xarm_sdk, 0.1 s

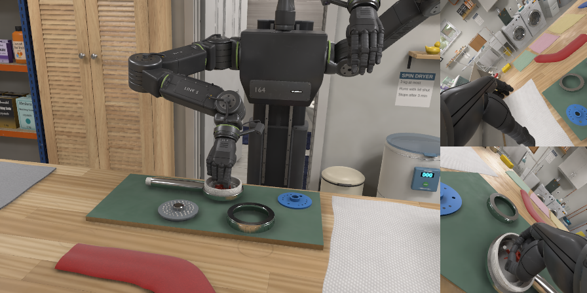R 549 -106 31, 3 -2 -100, 100 -2 3, 0, tips 15 32 90, 17 42 91, 5 37 56, -8 35 49, -18 34 45. L 548 154 334, 0 0 -100, -100 0 0, 81, tips 13 10 103, 18 -89 104, 3 -90 105, -11 -90 102, -24 -88 86. Camera 1423 20 446, -93 -15 -33, -17 99 2
right.set_servo_cartesian([549.1, -106.0, 31.1, 178.0, 1.1, 88.9])
right.set_gripper_position(0)
right.move_thumb(15.3, 32.2, 90.2)
right.move_index(16.5, 42.1, 91.2)
right.move_middle(5.3, 36.8, 56.0)
right.move_ring(-8.1, 34.6, 49.4)
right.move_little(-18.0, 33.7, 44.9)
left.set_servo_cartesian([547.6, 154.4, 334.1, 179.9, 0.0, -90.0])
left.set_gripper_position(850)
left.move_thumb(12.6, 10.3, 103.3)
left.move_index(17.7, -89.0, 104.3)
left.move_middle(3.4, -89.5, 105.2)
left.move_ring(-10.5, -90.1, 102.1)
left.move_little(-23.7, -87.9, 85.7)

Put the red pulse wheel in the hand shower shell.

right.set_servo_cartesian([548.9, -106.6, 32.4, 178.0, 1.0, 88.9])
right.set_gripper_position(94)
right.move_thumb(14.3, 23.2, 90.2)
right.move_index(14.5, 55.1, 91.2)
right.move_middle(5.3, 36.8, 61.0)
right.move_ring(-8.1, 33.6, 54.4)
right.move_little(-18.0, 33.1, 47.3)
left.set_servo_cartesian([547.7, 154.3, 334.1, 180.0, 0.0, -90.0])
